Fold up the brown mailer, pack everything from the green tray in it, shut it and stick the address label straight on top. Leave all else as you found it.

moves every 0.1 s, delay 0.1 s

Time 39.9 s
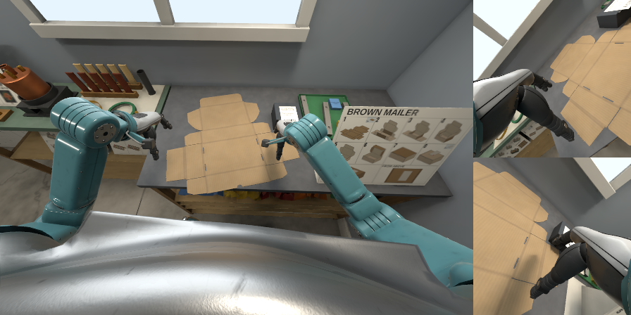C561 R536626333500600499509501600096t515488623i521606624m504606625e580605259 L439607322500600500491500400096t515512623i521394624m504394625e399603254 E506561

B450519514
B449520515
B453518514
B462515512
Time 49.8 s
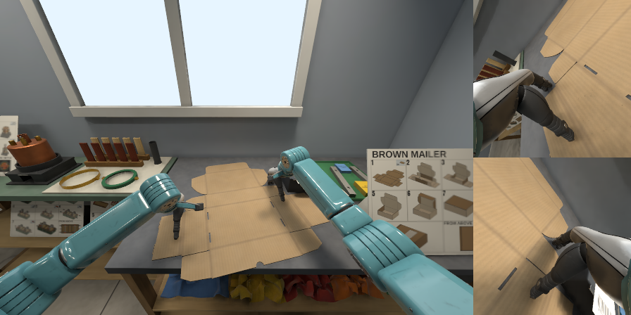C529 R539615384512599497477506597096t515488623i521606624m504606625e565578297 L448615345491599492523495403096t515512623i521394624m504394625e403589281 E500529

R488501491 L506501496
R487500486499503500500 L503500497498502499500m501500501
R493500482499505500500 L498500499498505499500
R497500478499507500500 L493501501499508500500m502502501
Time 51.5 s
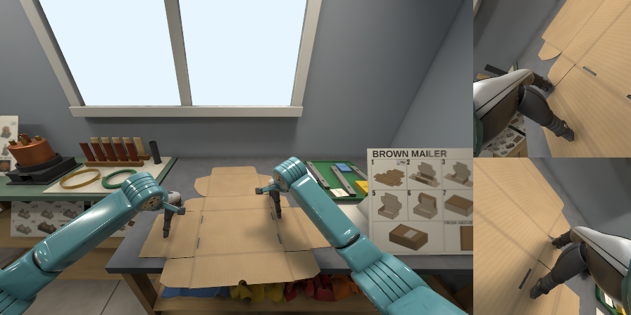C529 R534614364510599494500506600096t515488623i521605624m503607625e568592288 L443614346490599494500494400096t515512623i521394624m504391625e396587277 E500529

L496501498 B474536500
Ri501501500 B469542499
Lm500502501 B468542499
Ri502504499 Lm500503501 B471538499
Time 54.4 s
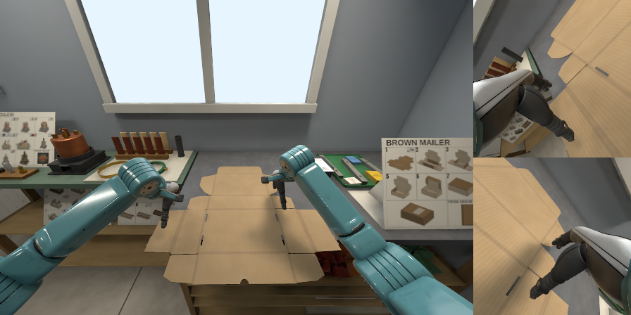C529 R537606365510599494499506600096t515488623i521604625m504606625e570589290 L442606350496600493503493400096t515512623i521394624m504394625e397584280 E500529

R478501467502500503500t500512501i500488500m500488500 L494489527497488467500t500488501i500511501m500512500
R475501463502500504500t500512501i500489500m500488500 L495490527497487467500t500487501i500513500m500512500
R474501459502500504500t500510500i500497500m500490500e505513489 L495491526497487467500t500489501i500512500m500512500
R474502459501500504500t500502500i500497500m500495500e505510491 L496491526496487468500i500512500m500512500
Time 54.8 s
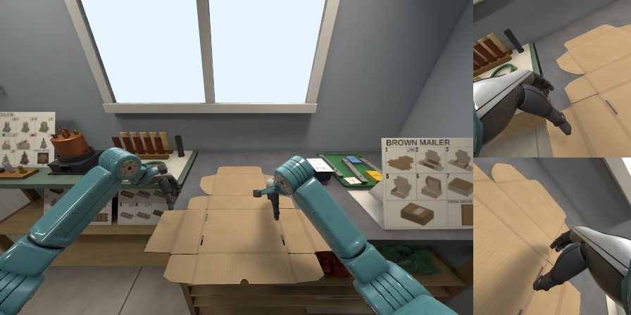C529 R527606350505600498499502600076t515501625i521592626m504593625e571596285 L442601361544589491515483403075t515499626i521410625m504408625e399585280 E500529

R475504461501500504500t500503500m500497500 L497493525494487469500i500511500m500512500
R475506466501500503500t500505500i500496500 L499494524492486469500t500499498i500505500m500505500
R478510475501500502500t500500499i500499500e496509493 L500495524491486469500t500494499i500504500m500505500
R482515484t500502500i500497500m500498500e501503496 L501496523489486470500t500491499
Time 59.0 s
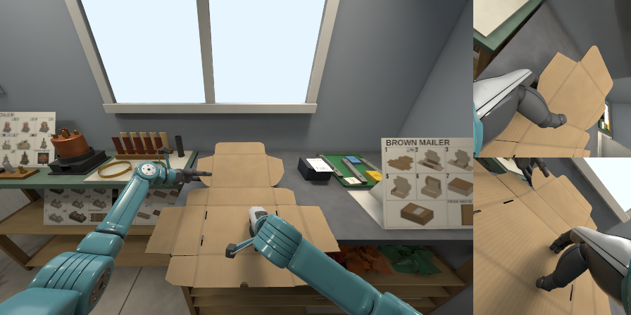C529 R512614333499599513499487599069t513504624i520587625m504588625e572604277 L470594381599508506510435425052t515486624i521417625m504420625e422591288 E500529

R500511503486501499500 L500475469515507504500i500504500
R501511502490501499500 L500475460518508504500i500505500m500501500
R501510501494500499500 L499479454520509504500m500502500
L499487449520508504500i500504500m500503500
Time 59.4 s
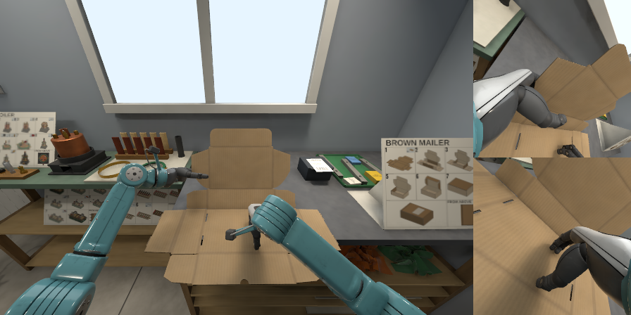C529 R511615334499600501499499600069t513504624i520587625m504588625e569603280 L470584365599514499506456411052t515486624i521421625m504418625e414600278 E500529

L500495446521507504500m500504500
L501503449518505504500i500501500m500505499
L501508456513503503500i500499500m500506499
Li500498500m500506499
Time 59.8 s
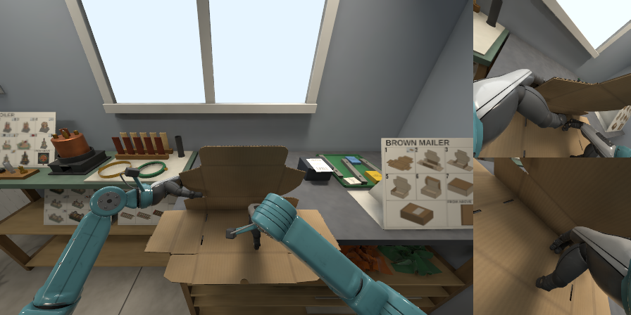C529 R511615334499600501499499600069t513504624i521588625m504588625e569603280 L470585344598520498502480402050t515486624i521423625m504419625e408610261 E500529

L500500508497501499500
L500495533490500497500
L500496546485498496500m500503500
L499500549483496496500
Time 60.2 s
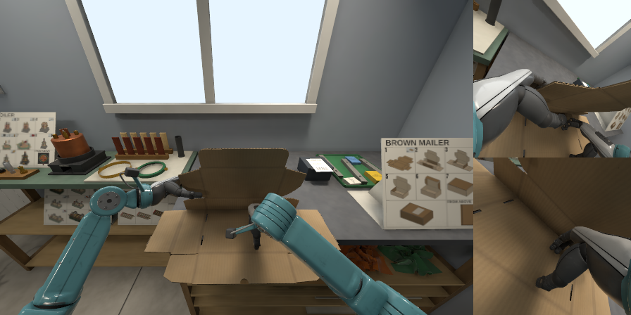C529 R511615334499600501499499600069t513504624i521588625m504588625e569603280 L470583353599517496501470405049t515486624i521421625m504423625e410606269 E500529

L499506549482494497500m500501500
L496513543483493497500m500499500
L491520535485493497500
L486524525491491498500m500499500
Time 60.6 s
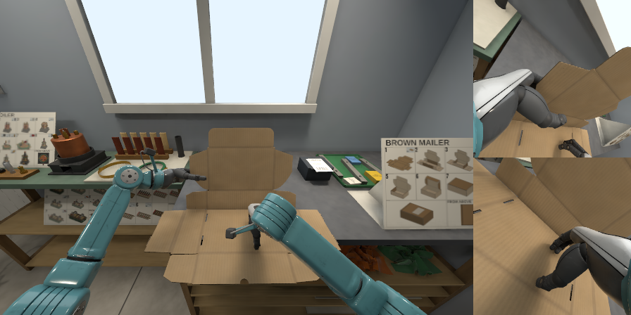C529 R511615334499600501499499600069t513504624i521588625m504588625e569603280 L468588370599511501506448415049t515486624i521421625m504422625e415597281 E500529

L482526515497490500500m500499500
L484522507500492501500m500499500
L491512503501496501500
Lm500499500
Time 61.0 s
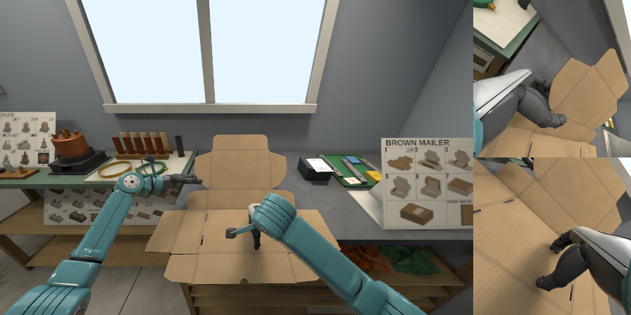C529 R511615334499600501499499600069t513504624i520588625m504588625e569603280 L462595374599511510515447417050t515486624i521421625m504421625e415599279 E500529

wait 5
L501501501
hold
hold
hold
R501502501498494499500t502499501i501503500m500502501
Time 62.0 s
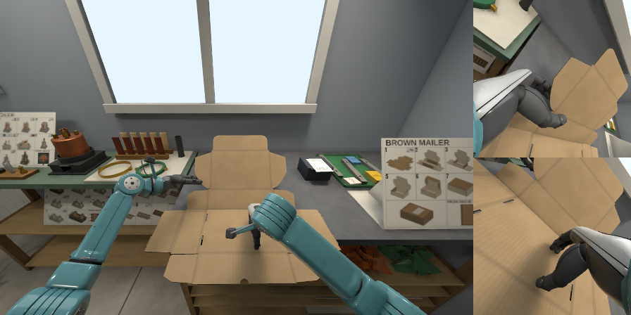C529 R511615334499600501499499600069t513504624i521588625m504588625e569603280 L462596374599512511515447416050t515486624i521421625m504421625e415600279 E500529

R501495503498486499500t502493501i501509501m500509501
R501494506499475500500t501486500i501514500m500514501 L500500501
R501495507500467501500t501485499i500513499m500515500
R502498508501462501500i500508498
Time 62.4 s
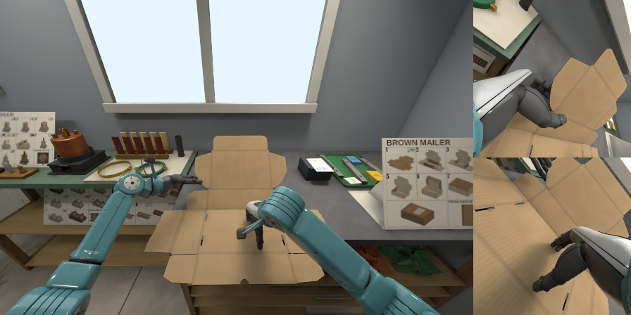C529 R512613335500600499467501594095t515491624i521602625m504601626e575600281 L462595374599511511515447417050t515486624i521421625m504421625e415599278 E500529

R502499509501461501500t500496499
R502500509500461501500
R501500509500461501500 L499502499501500501500
R501500509500462501500 L492510494505500503500
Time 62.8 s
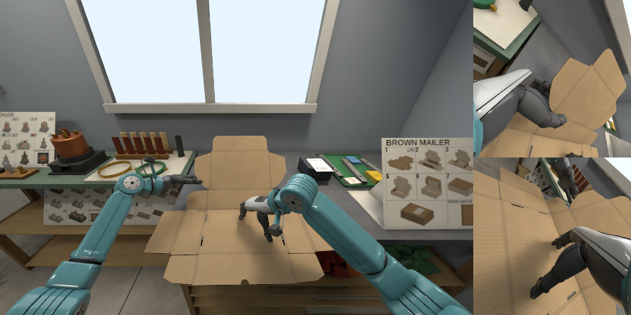C529 R512613338500600499421500562096t515488623i521603625m504606625e581595283 L462596374599512511515448416050t515486624i521421625m504421625e415600278 E500529

R501500509501462501500 L485519488510501505500
R501502508501461501500 L485524481517501509500
R501505508501463501500 L491525476521500512500
R501512506500474500500 L498520474518498511500
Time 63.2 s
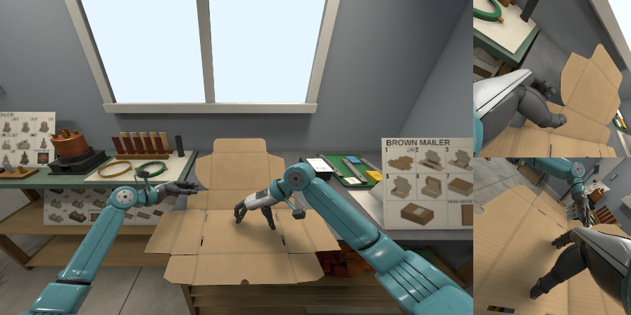C529 R513614342499600500401499511096t515488623i521603625m504606625e578588289 L457605367597522514520469407050t515486624i521421625m504421625e411607267 E500529

R500517503500487500500 L501511475513497508500
R501515500500495499500 L505498474507499505500
R501514499 L507489474502501502500
Rm502501501 L513485477499503502500
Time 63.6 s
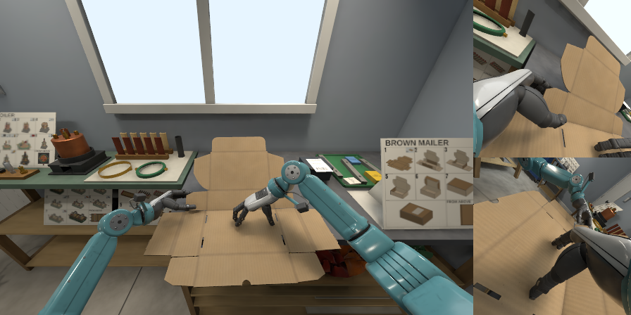C529 R512615344497600501400497499096t516486623i521603625m503605625e576587290 L458605357594528519524483405051t515486624i521419625m504421625e409613256 E500529

Rm502502501 L520486479498505506500i500503500
Rt498502501 L527490482497506512500
Rt498503501 L531496486497506518500
Rm502503501 L533502491497503521500i500503500
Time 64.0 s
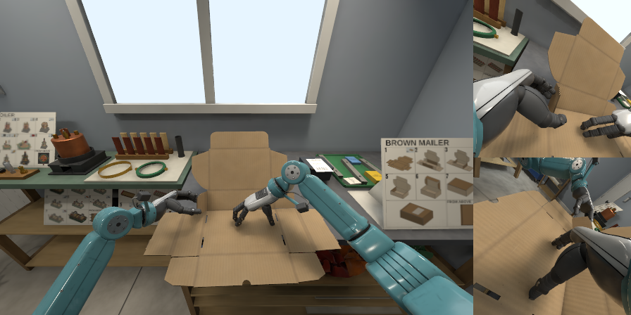C529 R512615344497600501400497500096t517486623i521603625m503605625e576587290 L468602348589543512521484404050t515486624i521420625m504421625e408612258 E500529

Rt497503501 L534506496497499521500i500503500
Rm502503502 L533510502498495521500
Rt497503501 L531514508498493520500
L526516512499492517500
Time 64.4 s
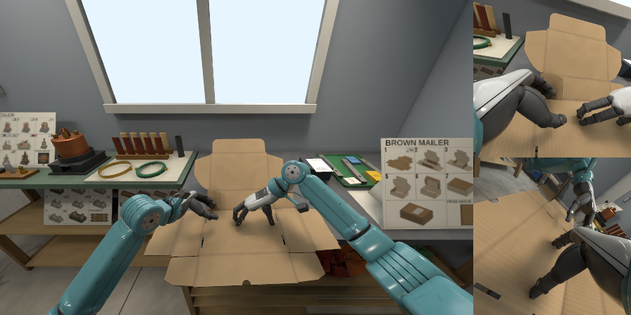C529 R512615344496600501400496500096t516487623i521603625m504606625e576587290 L481606348572568514531488406049t515486624i521423625m504421625e417610268 E500529

Rt496503501m502503501 L520516514499493512500i500499500
L511511510500496507500i500498500
L504505505
hold
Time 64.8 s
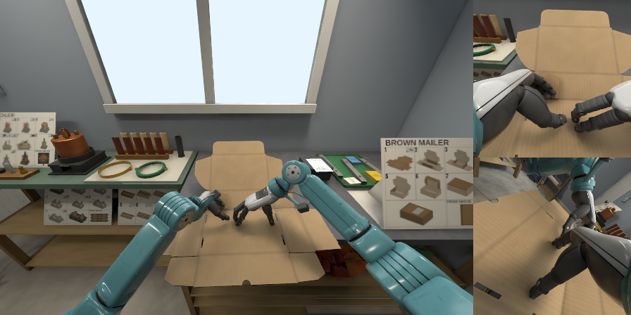C529 R513615344496600501400496500096t516487623i521604625m504606626e576587290 L486611352562576519538492408049t515486624i521422625m504422625e424609272 E500529

Rm502503500 L499501501500500498500i500499500m500498501
Rt496504501 L491494495500504494500m500497501
Rm502504500 L480486489500508488500
L468483490501509481500
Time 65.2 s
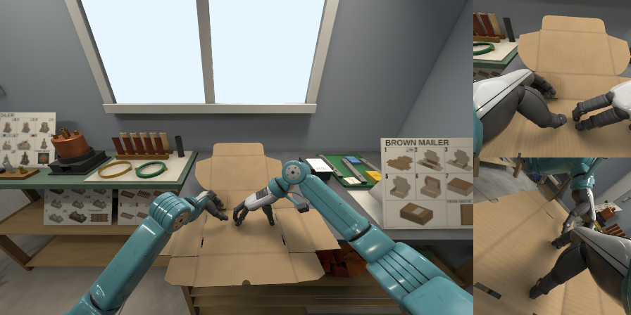C529 R513615344497600501400497500096t516488623i521604625m504606625e576587290 L482607349569571516532489406050t515486624i521421625m504420626e419610269 E500529

L462486493502509476500
L457491496503507475500m500501500
Rm503503500 L456497497504506476500
L458501494506506481500
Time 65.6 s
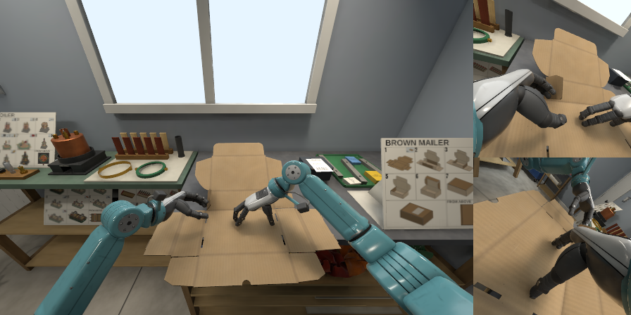C529 R513615344497600501400497500096t516488623i521604625m504606625e576587290 L467602346590543509517485403050t515486624i521421625m504420626e406612256 E500529

L463502491508506486500
Rt495504501 L478502493506504492500
Rm502503501 L492502498
L500501501500501500500
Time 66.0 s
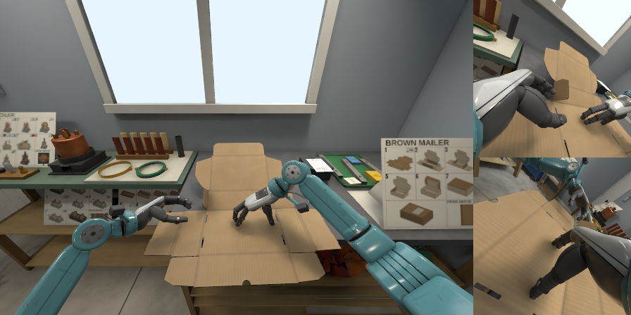C529 R513615344497600501400497500096t515488623i521604625m504607625e576587290 L457602343595530507510492401050t515486624i521421625m504421626e401612248 E500529

hold
Rm502502501
L495503495504501498500
L485505484513503496500
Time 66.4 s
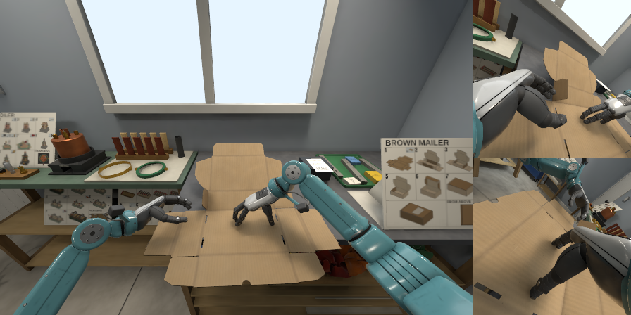C529 R513615344497600501400497500096t515488623i521604625m505607625e576587290 L456602342595530507509494401050t515486624i521421625m504421626e400612247 E500529

L477508474521505493500
L475510467526506491500
L478512461528506490500e531520465
Rm501502501 L485514456529506489500
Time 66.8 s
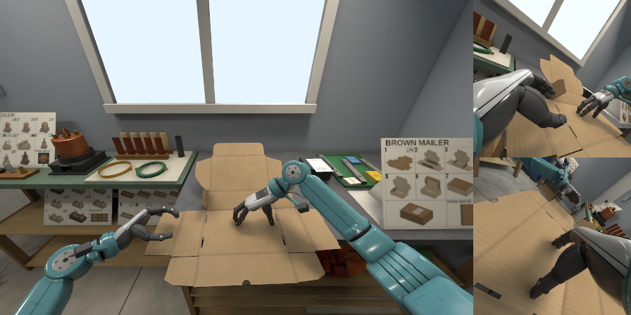C529 R513615344497600501400497500096t515488623i521604625m504607625e576587290 L447605328598517508503527404050t515486624i521421625m504421626e407619232 E500529

L492514454529506489500
Rm501501501 L496513455528506489500
L499515463523506491500
L502519477517506493500e507502501
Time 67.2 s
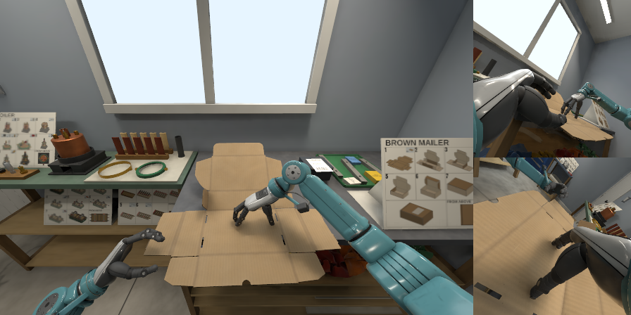C529 R513615344496600501400496500096t515488623i521604625m504607625e576587290 L444610310600500504503562421050t515486624i521421625m504421626e420623224 E500529

L507521490512505495500e500500507
L512520499507504497500e500500510
L520515503503502499500e501500506
L528508503501501500500e506501500
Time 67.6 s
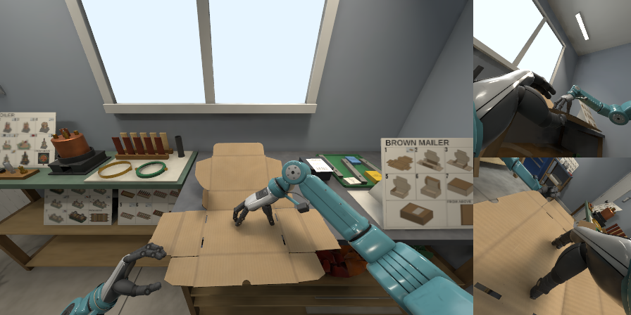C529 R513615344496600501400496500096t515488623i521604625m504607625e576587290 L449617307600495499503571429050t515486624i521421625m504421626e420623227 E500529

L534503502e508502496
L536500502e506502495
L535500502e508502496
Rm502501500 L532500502e506501498
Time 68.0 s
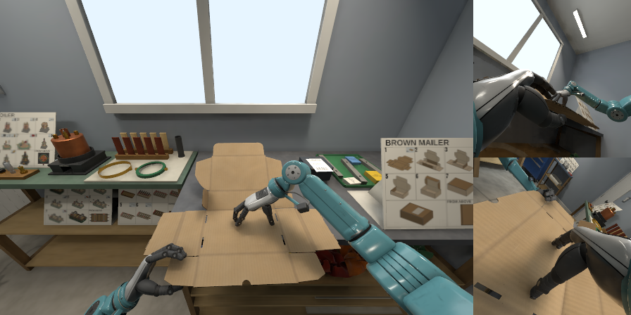C529 R513615344496600501400496500096t515488623i521604625m504607625e576587290 L464617308600495499503571429050t515486624i521421625m504421626e423624225 E500529

L524493502499499501500e500500494
L511481500498496503500e494498486
Rt497504501 L502472502497493504500e491497482
Rm501500501 L499467507496491505500e491497486
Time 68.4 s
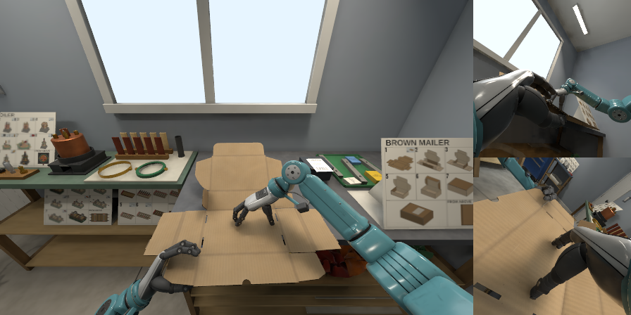C529 R513615344497600501400497500096t515487623i521604625m504607625e576587290 L470611308600499504504569428052t513488624i521421625m504421626e422624221 E500529

L499468515495490506500e493498494
Rt497505501 L499471522494490507500t504493500e490498503
L498477528494490507500t505490500e485497512
L499484533494489507500t505488500e481496518
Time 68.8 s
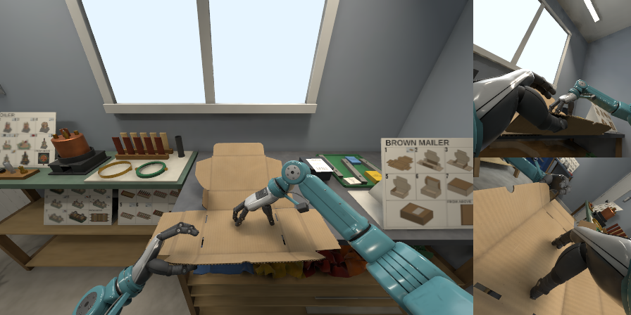C529 R513615344497600501400497500096t515487623i521604625m504607625e576587290 L469599316598510517507564424058t513494624i521421625m504421626e417622222 E500529

Rm502500502 L499492535495489507500t505487500e481495521
L498501536495489507500t504486500e483494522
L498509534495490506500t502486500e487494521
L498515531496491505500t499487500e493496518
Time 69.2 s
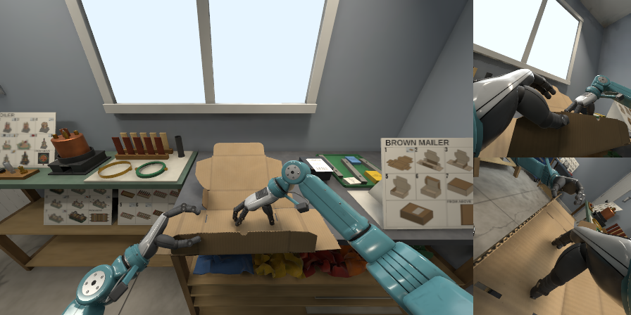C529 R512615344497600501400497500096t515488623i521604625m503607625e576587290 L469599331593521530512559420051t520487625i521421625m504421626e410620231 E500529

Rm503499501 L499515523497494504500e498498513
L499510512t495492499e500500506
Lt493495499e500500501
Lt491496499
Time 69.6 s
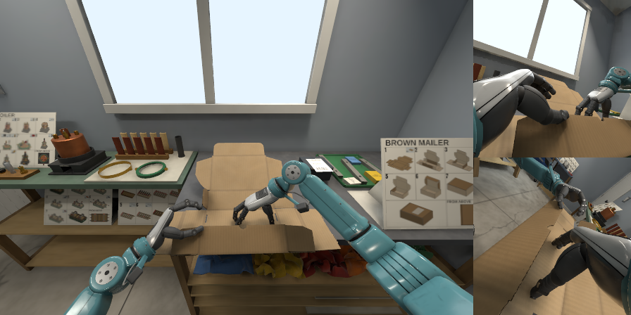C529 R512615344497600501400497500096t515488623i521604625m503607625e576587291 L468602336591524533514557419046t522481625i521421625m504421626e409619234 E500529

L499503503500499501500t490497499
Rm503498501 Lt488497499
Rt498505501 L499504503t487498499
Rm504498501 Lt486498498
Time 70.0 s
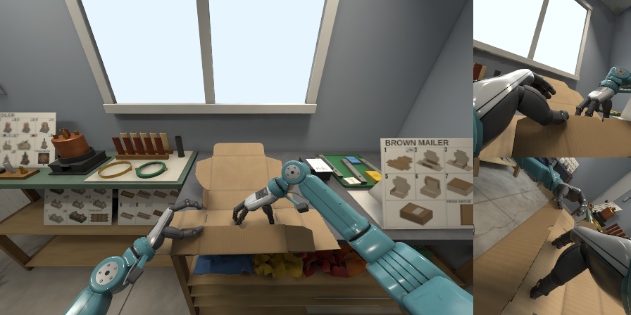C529 R512615344497600501400497500096t515487623i521604625m503607625e576587291 L468602336591524534515557419047t521483625i521421625m504421626e408619234 E500529

Lt485498498
L499503501t485499498
L497497490502503499500t484499499
Rt498506501m504497501 L495492478504506497500t484499499
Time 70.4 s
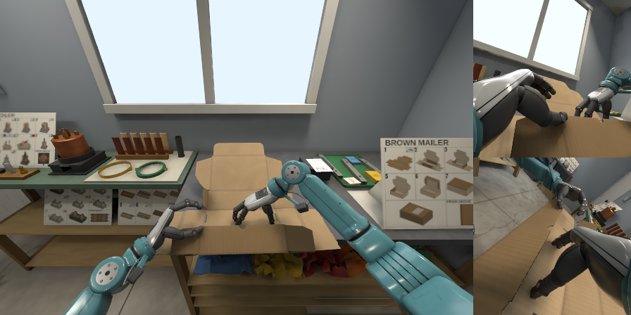C529 R512615344497600501400497500096t515487623i521604625m504607625e576587290 L468601334592523533514558419046t514482624i521421625m504421626e408619233 E500529

L492495469505509494500t488501499
L488502465505511493500t495502499
Rt498507501 L481511468502511493500t499502500
Rt498508501 L478517476496509495500t501502500
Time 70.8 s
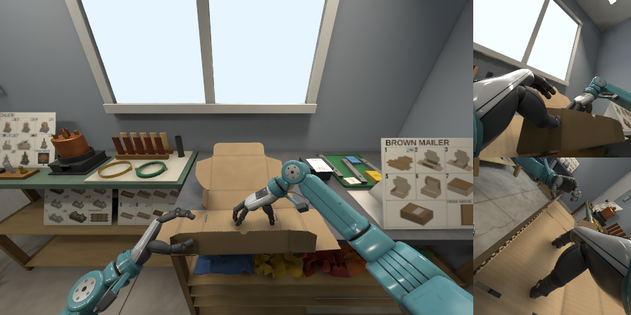C529 R513615344497600501400497500096t515488623i521604625m504608625e576587290 L463600321597514521509561421048t505484623i521421625m504421626e412621223 E500529

Rt498506501m503496502 L482517487484505499500t503502501
Rt497505500 L488513497473502504500t508502501
Rt497504500m502495502 L491509505470501506500t509501501
Rm502494502 L493506512472500506500
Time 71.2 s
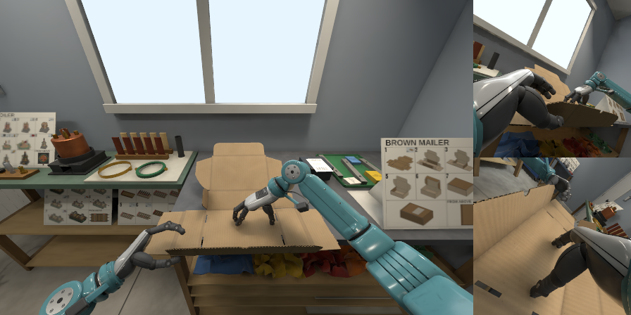C529 R513615344497600501400497500096t515488622i521604625m505608625e576587291 L458606318597522512504533406050t512486624i521421625m504421626e394612221 E500529

L498500521482501504500
L503495528493503502500
L512494531498504503500
Rm502494502 L520494529499505505500
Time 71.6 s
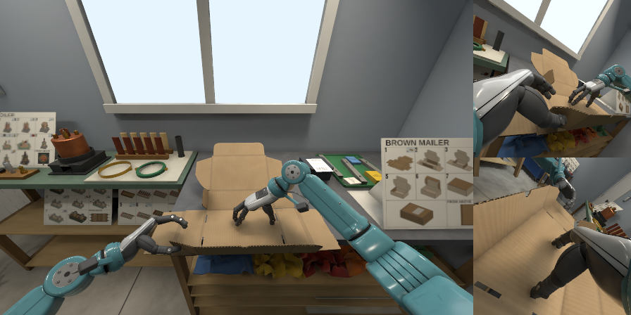C529 R513615344497600501400497500096t515488622i521604625m504607625e576587290 L459605328596528504499517402051t515487624i521421625m504421626e386604236 E500529

L526497524500505511500
L531501519501504517500t501498500
L533505512500503521500
L534507505500503522500
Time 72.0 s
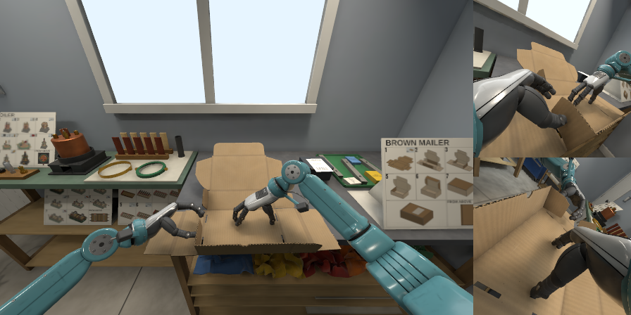C529 R513615344497600501400497500096t515488622i521604625m504607625e576587290 L471605335588548497488516402051t515486624i521421625m504421626e387599253 E500529

Rm502494502 L533510498500503523500
L531513492500503522500
Rm502493502 L526514486500504518500
L520513483499504513500t500500501
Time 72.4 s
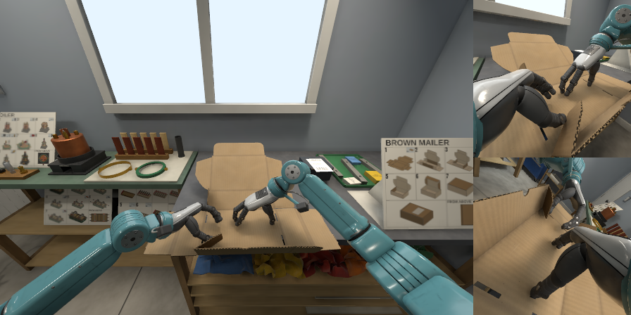C529 R512615344497600501400497500096t515488622i521604625m504607625e576587290 L483611331569572493479511403049t515485624i521421625m504421626e394599263 E500529

L511508489499503507500
L504503496
L501502500t500503500
L499501502t500505500
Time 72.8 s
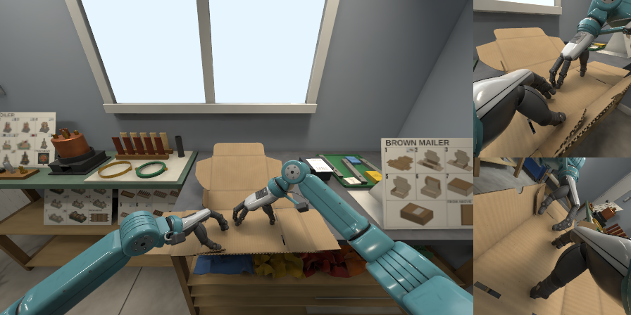C529 R512615344497600501400497500096t515488622i521604625m504607625e576587290 L486612328564576491476509403046t515482625i521421625m504421626e395600264 E500529

L492496510500498495500
Rm502493502 L482491517501495488500t500506500
L472488518501494481500t500504500
Rt498505501 L464488513500495477500
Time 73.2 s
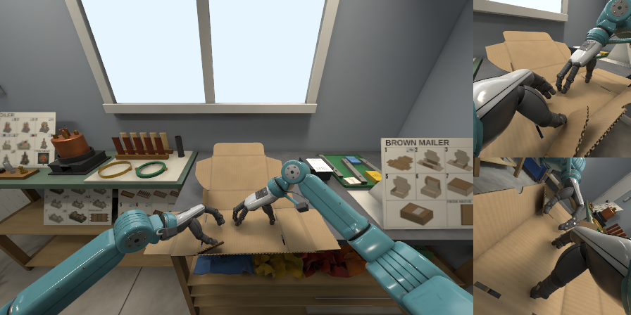C529 R512615344497600501400497500096t515488622i521604625m504607625e576587290 L480609333575566495482513402051t515487625i521421625m504421626e391599260 E500529

Rm502492502 L458490507499495475500t500501500
L455493502497495476500t500499500
L457495501495496480500t500498500
L463495501493498485500
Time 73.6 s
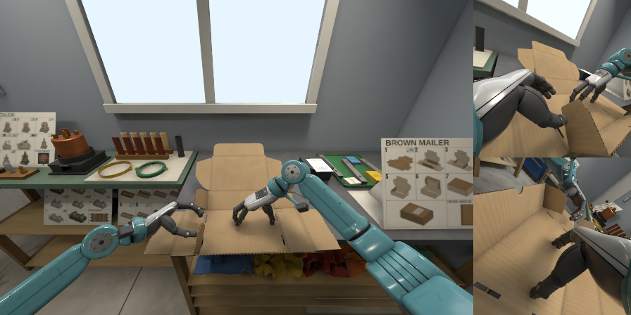C529 R512615344497600501400497500096t515487622i521604625m504607625e576587290 L463604335593538499493513401051t515487625i521421625m504421626e383597248 E500529

L478497500495499492500
L492499500498500497500
hold
hold
